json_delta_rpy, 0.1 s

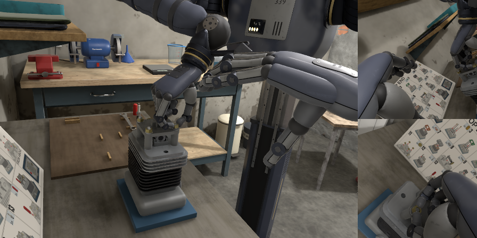R 491 -3 1056, 0 1 -100, 98 -18 0, 1, tips 18 35 105, 18 58 108, 6 44 64, -10 41 57, -21 41 52. L 594 196 1166, 3 -65 -76, -3 76 -65, 96, tips 15 12 123, 21 -106 124, 4 -107 125, -13 -107 121, -28 -103 103. Base. Camera 895 335 1286, -72 -58 -36, -65 76 7

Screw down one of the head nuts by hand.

{"right": {"position": {"x": -0.5, "y": 0.1, "z": 0.2}, "rotation": {"roll": -0.1, "pitch": -0.2, "yaw": -8.4}, "grip": 0.00, "thumb": {"thumb_x": 0.2, "thumb_y": -1.4, "thumb_z": 0.5}, "index": {"index_x": 0.0, "index_y": 2.2, "index_z": 1.4}}}
